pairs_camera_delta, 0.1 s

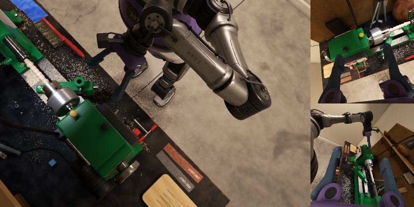R -216 -469 643, 46 89 -6, -76 35 -55, 100. L -131 -64 630, -64 58 51, -58 -80 19, 100. Camera 1036, 7 -27 -96

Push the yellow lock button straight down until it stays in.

R: position x=+0 y=+1 z=+0 | L: position x=+17 y=-12 z=+3 rotation rx=+0.4 ry=+0.3 rz=-0.1
